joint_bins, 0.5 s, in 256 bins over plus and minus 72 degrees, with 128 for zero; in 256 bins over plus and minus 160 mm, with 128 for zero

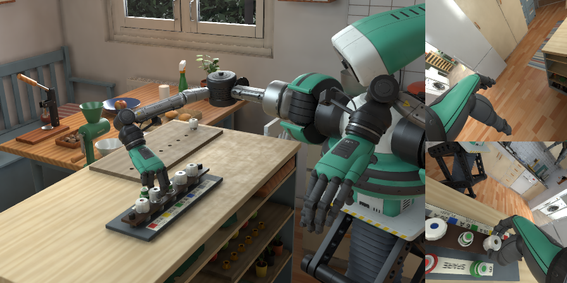R joints 110 83 -111 79 -51 90 79, 401 -461 75, -1 -1 -100, -8 100 -1, 31, tips 16 24 124, 24 69 125, 7 70 125, -10 42 56, -22 41 51. L joints 108 58 -68 122 79 -97 60, 442 170 298, 0 0 -100, -100 0 0, 96, tips 15 12 123, 21 -106 124, 4 -106 125, -13 -107 122, -28 -104 102. Torso joints 264. Base. Camera 1086 639 747, -59 -72 -38, -77 64 -2

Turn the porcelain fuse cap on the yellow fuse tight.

134 158 129 163 104 84 206 42 128 128 128 128 128 128 128 128 128 128 128 128 128 128 128 128 128 128 128 128 128 128 255 128 128 128 128 128 128 128 128 128 128 128 128 128 128 128 127 128 128 128
